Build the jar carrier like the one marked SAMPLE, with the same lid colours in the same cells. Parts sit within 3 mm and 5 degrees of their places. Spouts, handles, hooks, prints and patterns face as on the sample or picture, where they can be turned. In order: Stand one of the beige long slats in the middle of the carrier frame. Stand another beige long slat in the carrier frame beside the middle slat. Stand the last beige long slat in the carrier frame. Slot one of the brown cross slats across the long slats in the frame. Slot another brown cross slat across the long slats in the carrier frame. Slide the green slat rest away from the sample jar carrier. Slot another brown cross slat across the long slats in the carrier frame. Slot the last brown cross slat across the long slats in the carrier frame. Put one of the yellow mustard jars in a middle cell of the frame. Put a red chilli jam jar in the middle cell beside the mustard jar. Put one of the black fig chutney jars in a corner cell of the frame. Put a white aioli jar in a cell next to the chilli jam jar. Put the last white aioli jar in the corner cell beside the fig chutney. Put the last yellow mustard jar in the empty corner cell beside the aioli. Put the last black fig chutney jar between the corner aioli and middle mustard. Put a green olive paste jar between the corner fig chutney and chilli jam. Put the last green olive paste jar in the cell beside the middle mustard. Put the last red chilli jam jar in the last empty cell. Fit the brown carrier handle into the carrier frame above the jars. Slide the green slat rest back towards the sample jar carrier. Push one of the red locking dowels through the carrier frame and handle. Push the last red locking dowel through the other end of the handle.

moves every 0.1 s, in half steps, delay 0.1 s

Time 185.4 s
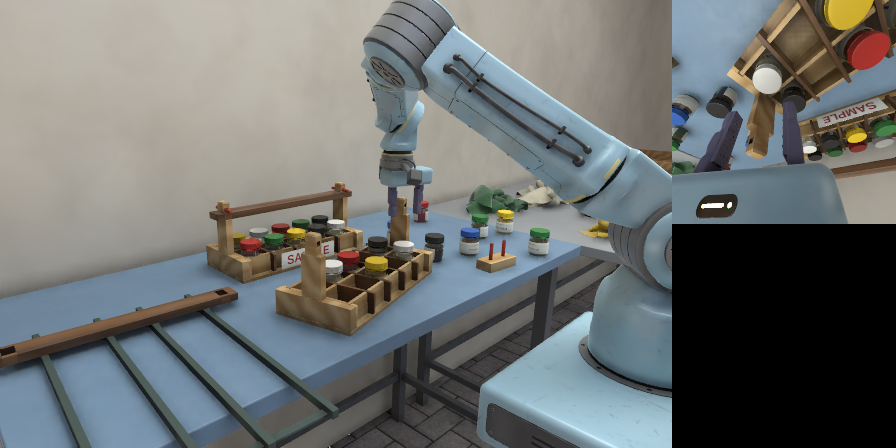C516 R529559493498600500411498454050e522485416

R554454548500480500500
R575468565500474500500
R588478577500468500500
R590488578500466500500
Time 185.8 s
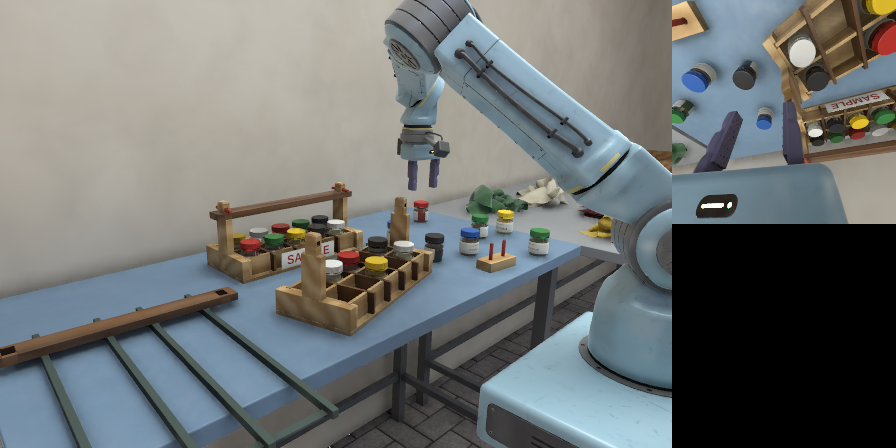C516 R542550504498600500420499440050e530479424

R591494580500466500500
R590498578500468500500e541518584
R590502578501468499500
R591506577501466499500
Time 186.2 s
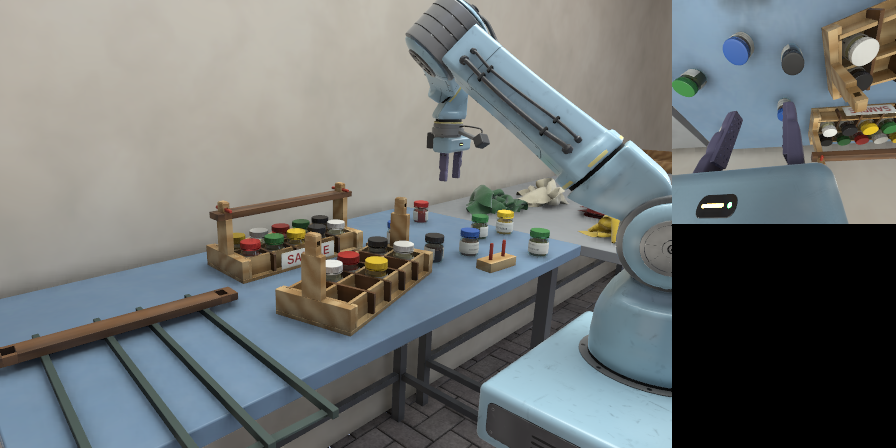C516 R562548522499600500438499422050e540481443

R590508575501468501500
R590510578501468501500
R590512578501468499500
R590516578501466499500
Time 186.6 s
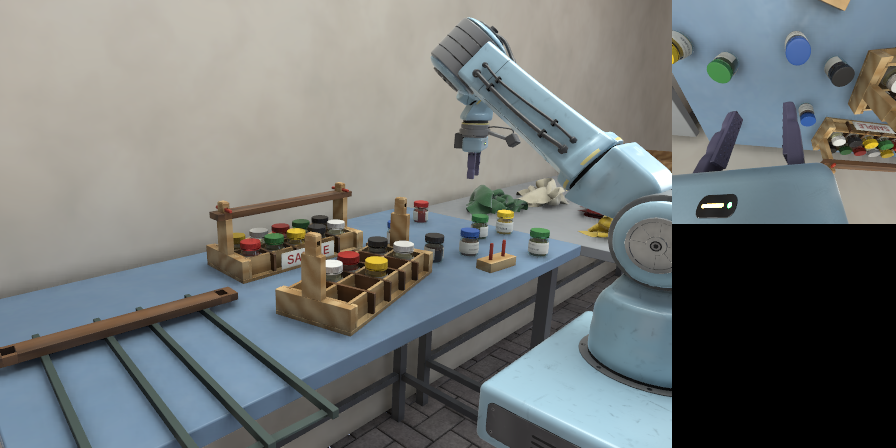C516 R581550539499600500460500408050e553486461

R590520578501466501500
R588524577501468501500
R585530574501470499500
R580536571501470499500
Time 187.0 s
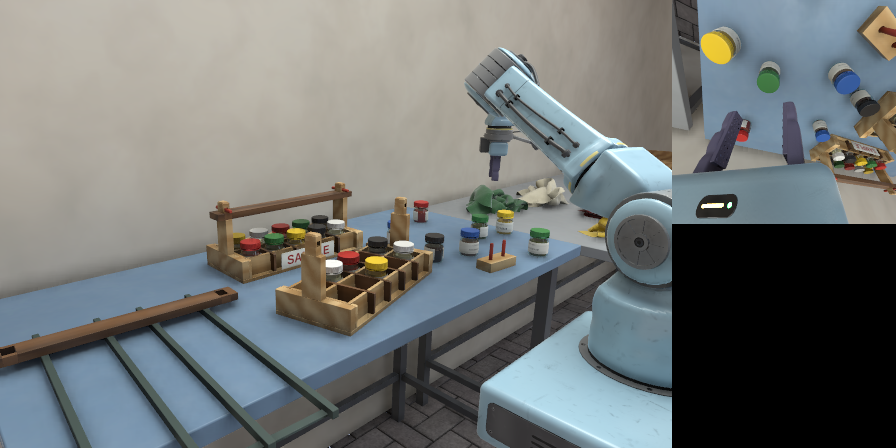C516 R603555558499600500487500401050e577500482

R572546562501474501500
R553554547501482501500
R528556528501488501500
R512550513
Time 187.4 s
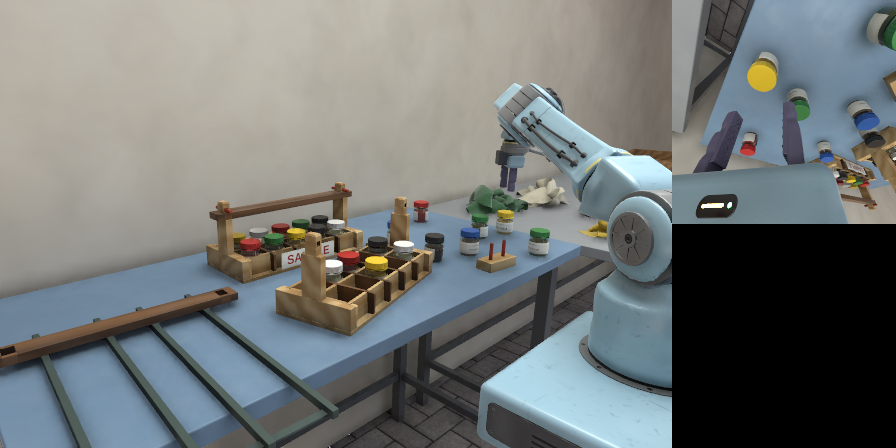C516 R615565568499600501502501400050e592512489

R504536504501500499500
hold
R499504499
hold
